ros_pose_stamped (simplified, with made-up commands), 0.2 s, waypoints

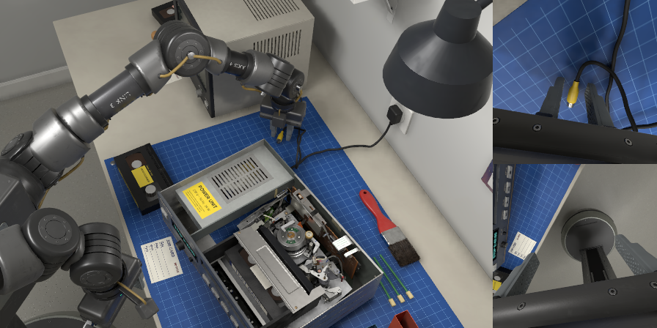R 382 56 253, 0 0 -100, 0 -100 0, 110. L 443 740 12, 0 3 -100, 100 5 0, 31. Camera 725 -225 1184, -22 56 -79, 93 37 0
right_pose: {position: {x: 0.3825, y: 0.0560, z: 0.2529}, orientation: {x: 1.000, y: 0.000, z: 0.000, w: 0.000}}
right_gripper: {position: 0.1100}
left_pose: {position: {x: 0.4428, y: 0.7398, z: 0.0123}, orientation: {x: -0.689, y: -0.724, z: -0.011, w: 0.010}}
left_gripper: {position: 0.0310}

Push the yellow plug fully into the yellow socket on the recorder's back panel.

right_pose: {position: {x: 0.3827, y: 0.0561, z: 0.2528}, orientation: {x: 1.000, y: 0.000, z: 0.000, w: 0.000}}
left_pose: {position: {x: 0.4429, y: 0.7403, z: 0.0120}, orientation: {x: -0.689, y: -0.724, z: -0.011, w: 0.010}}
left_gripper: {position: 0.0001}
